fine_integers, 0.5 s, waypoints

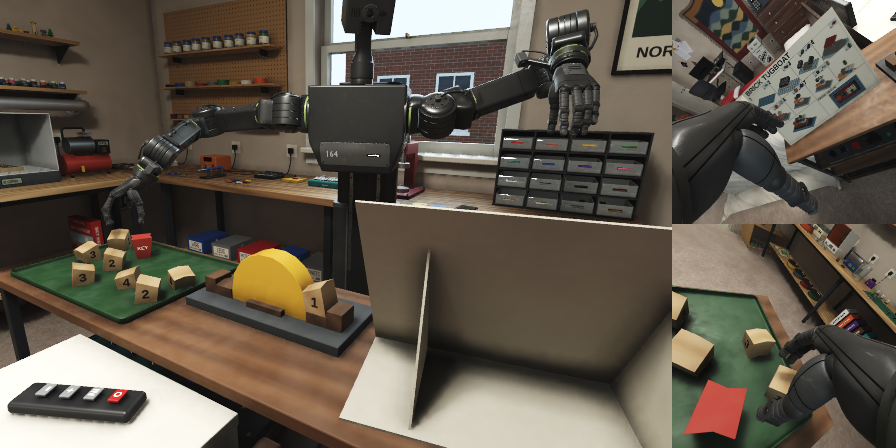R 372 -551 91, 15 8 -99, 42 -91 -1, 61, tips 13 2 104, 20 76 106, 5 76 105, -8 34 56, -18 32 50. L 375 427 343, 0 0 -100, -100 0 0, 81, tips 13 10 103, 18 -89 104, 3 -89 105, -11 -90 102, -24 -88 86. Base. Camera 1154 218 353, -93 -24 -27, -25 97 2
37166,-55075,9109,-30150,-6713,-2463,6107,1253,212,10450,2011,7578,10568,545,7580,10549,-802,3397,5555,-1791,3241,5026,37532,42659,34278,22222,-22196,4,8060,1262,1033,10331,1774,-8900,10427,334,-8950,10526,-1055,-9012,10209,-2367,-8785,8575,0,0,0

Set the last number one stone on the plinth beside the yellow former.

35587,-59257,7886,-30254,-6237,-2694,6110,1259,216,10451,2007,7553,10567,541,7555,10560,-803,3358,5471,-1741,3231,4989,37517,42650,34272,22229,-22199,-6,8060,1262,1033,10331,1774,-8900,10427,335,-8950,10526,-1055,-9012,10209,-2367,-8785,8575,-3,-15,-1
